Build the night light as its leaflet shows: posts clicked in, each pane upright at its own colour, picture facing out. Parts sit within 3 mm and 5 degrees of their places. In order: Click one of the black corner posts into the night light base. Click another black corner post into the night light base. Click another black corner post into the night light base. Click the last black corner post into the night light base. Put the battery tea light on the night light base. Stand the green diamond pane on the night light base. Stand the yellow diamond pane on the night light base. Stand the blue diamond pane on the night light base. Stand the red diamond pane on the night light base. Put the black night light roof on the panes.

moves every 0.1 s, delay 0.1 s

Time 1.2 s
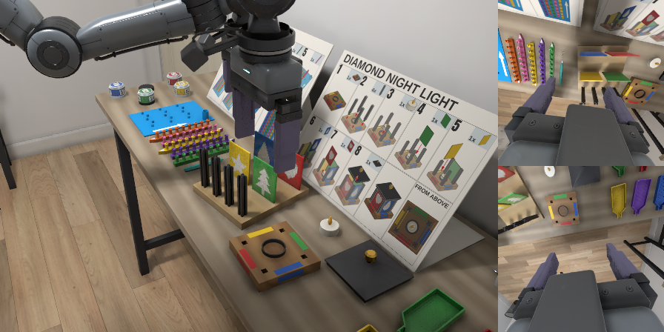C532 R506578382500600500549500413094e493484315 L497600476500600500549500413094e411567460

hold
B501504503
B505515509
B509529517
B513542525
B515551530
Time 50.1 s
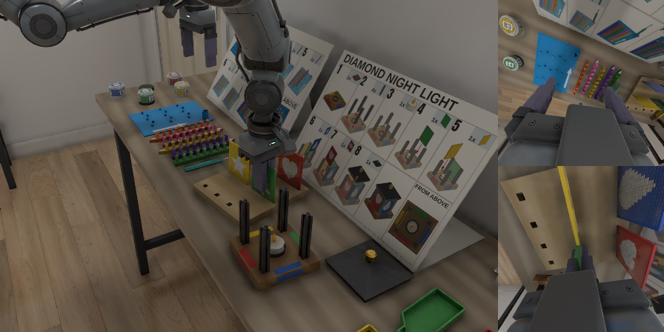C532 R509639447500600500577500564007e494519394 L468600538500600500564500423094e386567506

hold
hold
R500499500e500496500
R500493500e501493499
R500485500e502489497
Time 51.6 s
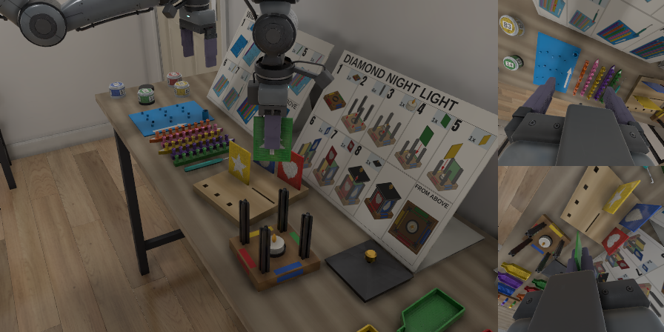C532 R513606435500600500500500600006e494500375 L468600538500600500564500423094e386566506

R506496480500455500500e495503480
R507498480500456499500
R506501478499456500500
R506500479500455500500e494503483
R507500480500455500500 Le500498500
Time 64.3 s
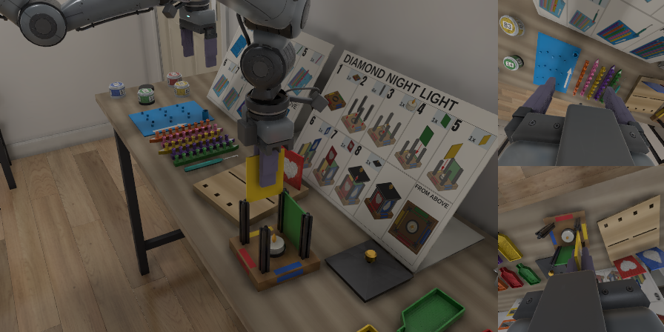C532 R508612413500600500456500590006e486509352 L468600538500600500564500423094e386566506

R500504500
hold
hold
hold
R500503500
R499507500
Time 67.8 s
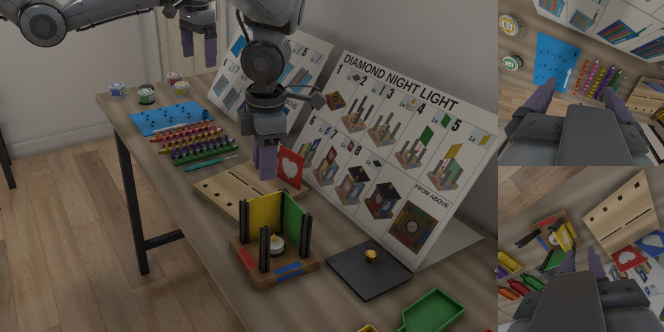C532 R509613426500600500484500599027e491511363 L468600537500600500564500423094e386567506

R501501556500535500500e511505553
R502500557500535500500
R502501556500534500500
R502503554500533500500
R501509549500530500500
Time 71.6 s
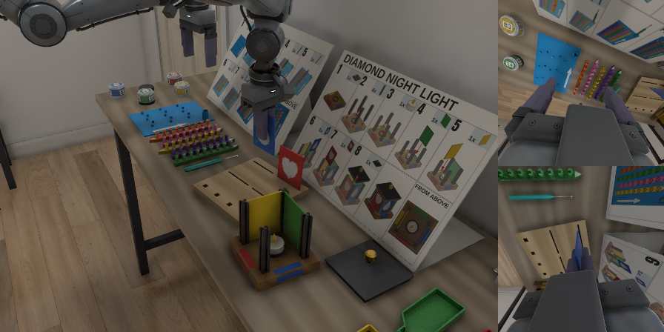C532 R510621475500600500577499563006e491522411 L468600538500600500564500423094e386566506

R502471472500487500500e509476470
R503481458500480500500e507476458
R504487449500476500500e504481451
R503492445500474501500
R504495445499474500500
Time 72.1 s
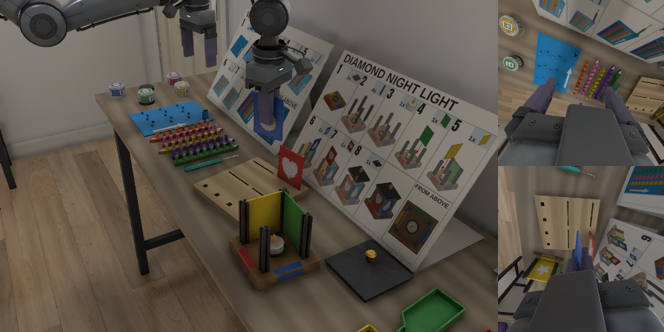C532 R511606457500600500556500583006e495510391 L468600538500600500564500423094e386567506

R505498445499474500500
R504500445500473500500
R504500444500473500500
R504500444499474500500
R504501445500474500500
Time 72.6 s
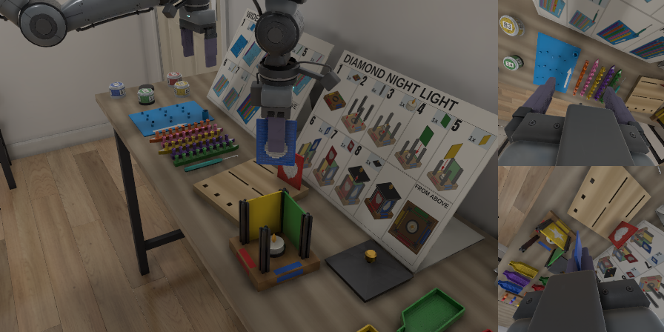C532 R514605426500600500507500600006e491506363 L468600538500600500564500423094e386567506

R504502445500474500500
R504503450500476500500
R503504459500480500500
R502507474499487500500
R501509487499493500500
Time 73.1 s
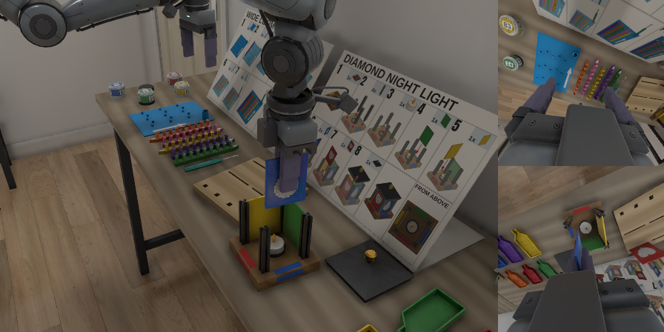C532 R517606398500600500462500593006e480506342 L468600537500600500564500423094e386567506

R501507496
R500504499
hold
hold
hold
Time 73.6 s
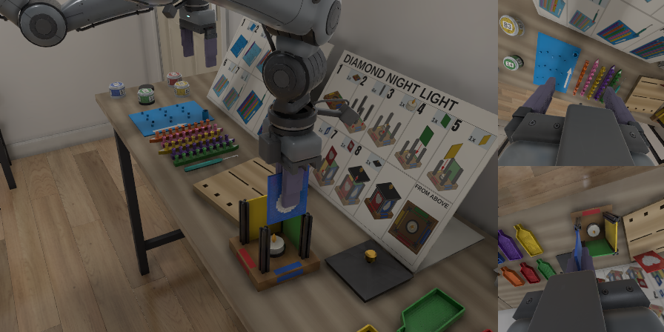C532 R517609395500600500457500590006e479507341 L468600538500600500564500423094e386567506

R500501501
R500503501
R500504501
R500505500
R500505500
R500505500
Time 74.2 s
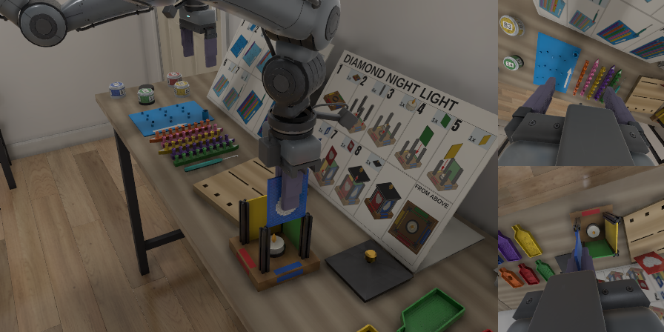C532 R517611395500600499457501590006e480507342 L468600538500600500564500423094e386567507

R501505500
R500505500
R500504500
hold
hold
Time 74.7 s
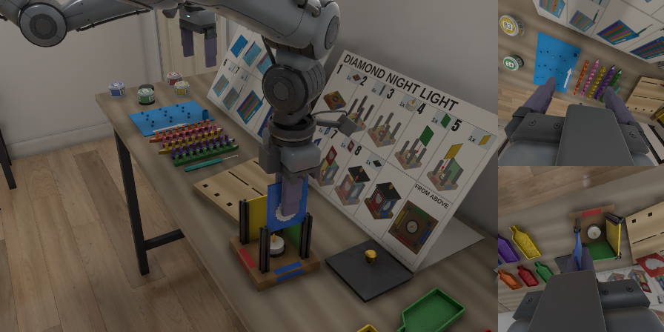C532 R517614395500600499457501590006e480508343 L468600538500600500564500423094e386567507

hold
R500503501501499500500
R500507501
R500514500
R500520501
R499526501
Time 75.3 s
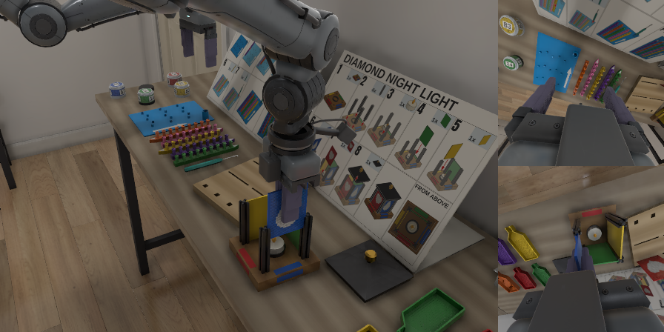C532 R517618395500600500456500590006e481509344 L468600538500600500564500423094e386567506

R500530501
R500528501e506507511
R499523501e506505511
R499516500
R499510500
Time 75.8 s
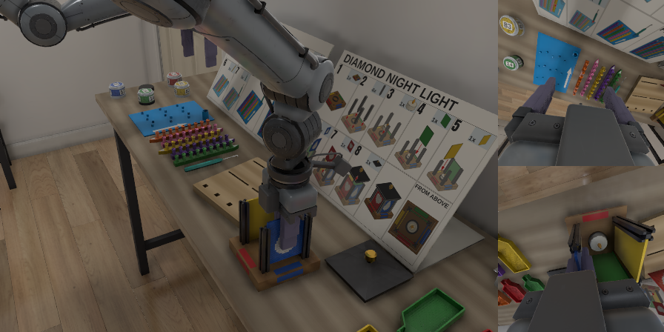C532 R517632395500600500456500590006e484513350 L468600537500600500564500423094e386566506

hold
R500501501
hold
hold
R500500501500500500521
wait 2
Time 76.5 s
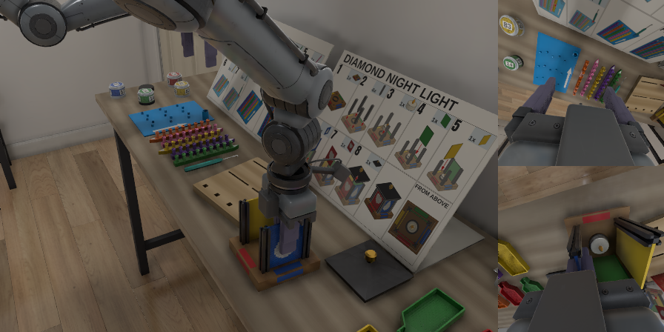C532 R517634395500600500456500590006e485514351 L468600537500600500564500423094e386566506

R500500500
hold
hold
R500496500
R500489500
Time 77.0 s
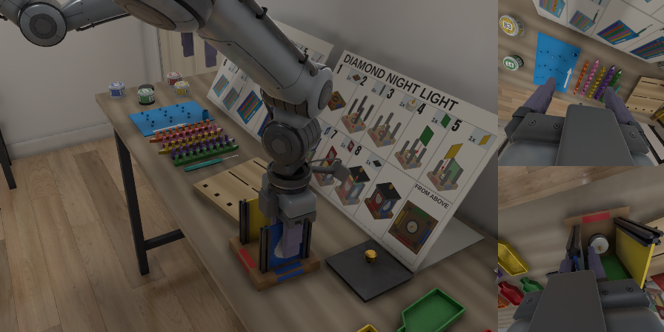C532 R517634395500600500456500590027e485514351 L468600538500600500564500423094e386566506

R500476500
R500462499
R501459501500501500500
R501466504500503500500
R502476516500509500500
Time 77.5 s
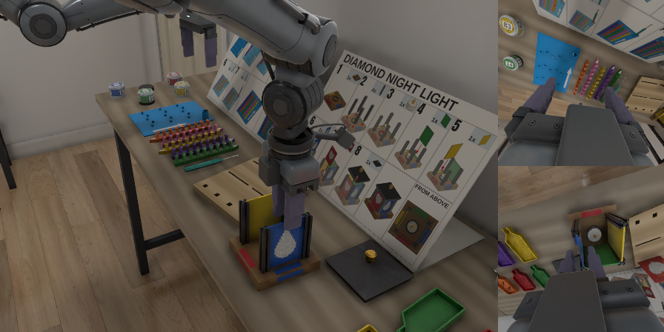C532 R517617396500600500457500590027e482509345 L468600537500600500564500423094e386566506

R504487533500519500500
R505495548500528501500
R506498555500533501500e523501544
R507499558500535500500
R507499560500536500500
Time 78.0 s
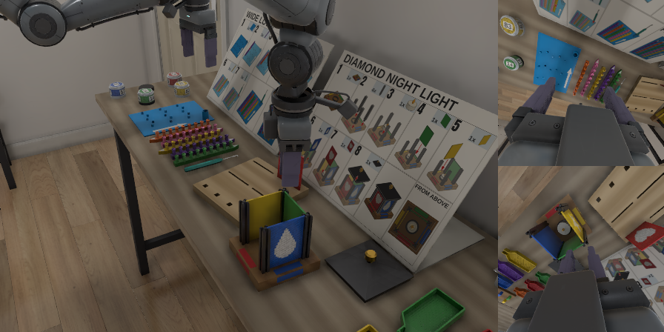C532 R519612418500600500503500600027e488509357 L468600538500600500564500423094e386566507

R506502559500536500500
R507504559500536500500
R506509556500534500500
R505514551500531500500
R504517538500523499500
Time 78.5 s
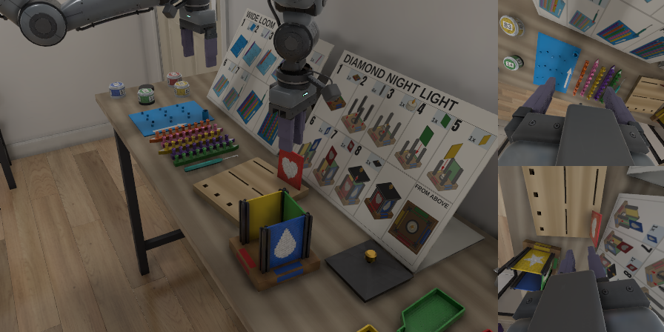C532 R522615451500600500564500577027e495514387 L468600538500600500564500423094e386566506

R502517520500513499500
R501512507
R501505501500501500500
hold
hold
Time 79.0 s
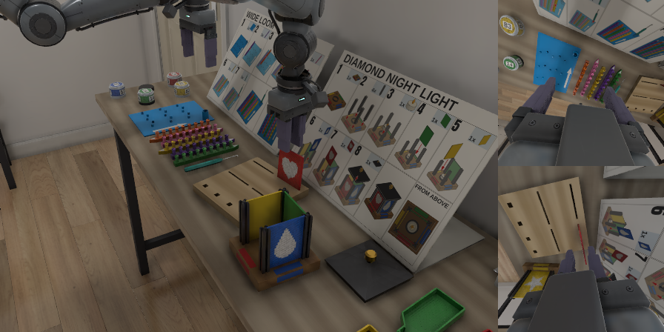C532 R523621459500600500577500564027e493520400 L468600538500600500564500423094e386566506

hold
R500505499
R500510499
R499519500
R500526500e497510509
R500529500
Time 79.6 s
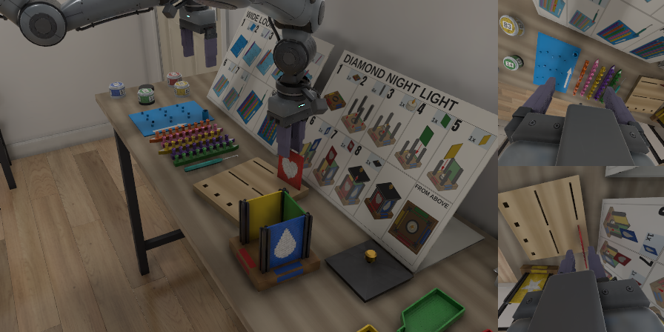C532 R523625459500600500577500564027e493523401 L468600538500600500564500423094e386566506

R500527500
R500520500
R500513500
hold
hold
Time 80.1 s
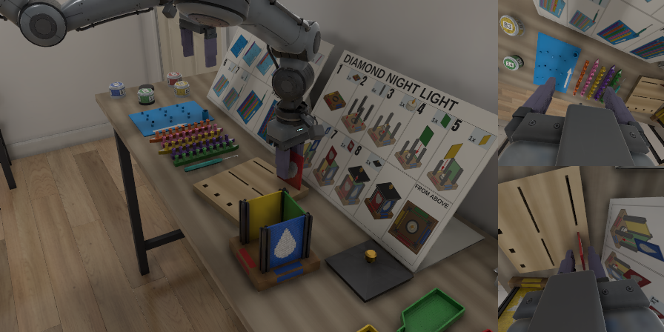C532 R523638459500600500577500564027e490529406 L468600538500600500564500423094e386567506

R500500500
hold
R500500500501500500473
hold
hold
hold
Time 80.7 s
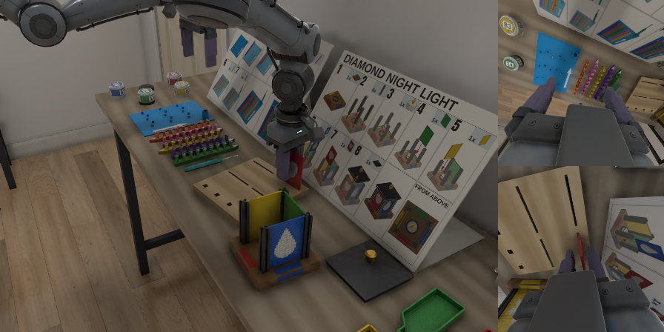C532 R523638459500600501577499564027e490529406 L468600538500600500564500423094e386567506

hold
hold
hold
hold
R500499500
R500494500
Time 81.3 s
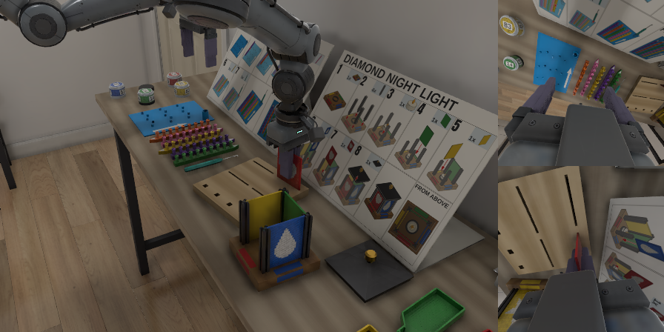C532 R523638459500600501577499564006e490529405 L468600538500600500564500423094e386567506

R500485500
R500472499
R499460496
R497454489499501500500
R494453481499503501500
